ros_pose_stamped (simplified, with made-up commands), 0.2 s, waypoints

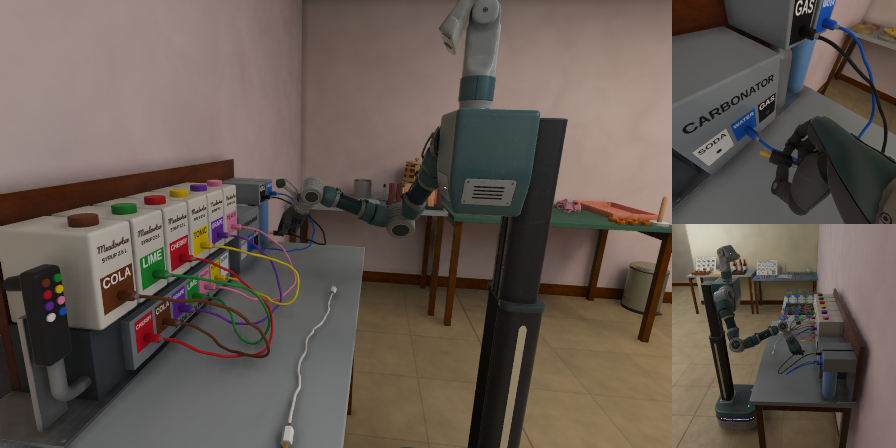R 595 -315 939, 40 25 -88, 35 -93 -11, 3, tips 18 34 105, 19 59 108, 6 45 63, -10 43 56, -22 41 51. Base. Camera 266 897 1290, 10 -97 -23, -99 -11 3
pose: {position: {x: 0.5949, y: -0.3153, z: 0.9385}, orientation: {x: -0.957, y: -0.158, z: -0.222, w: 0.095}}
gripper: {position: 0.0027}
thumb: {thumb_x: 0.0183, thumb_y: 0.0342, thumb_z: 0.1053}
index: {index_x: 0.0187, index_y: 0.0586, index_z: 0.1084}
middle: {middle_x: 0.0064, middle_y: 0.0453, middle_z: 0.0626}
ring: {ring_x: -0.0100, ring_y: 0.0432, ring_z: 0.0556}
little: {little_x: -0.0218, little_y: 0.0415, little_z: 0.0507}
base: {forward: 0.0000, left: 0.0000, turn_left: 0.000}

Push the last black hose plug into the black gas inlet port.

pose: {position: {x: 0.6062, y: -0.3484, z: 0.9265}, orientation: {x: -0.968, y: -0.080, z: -0.222, w: 0.085}}
gripper: {position: 0.0000}
thumb: {thumb_x: 0.0197, thumb_y: 0.0513, thumb_z: 0.0950}
index: {index_x: 0.0224, index_y: 0.0386, index_z: 0.0944}
middle: {middle_x: 0.0064, middle_y: 0.0445, middle_z: 0.0630}
ring: {ring_x: -0.0102, ring_y: 0.0435, ring_z: 0.0553}
little: {little_x: -0.0210, little_y: 0.0406, little_z: 0.0514}
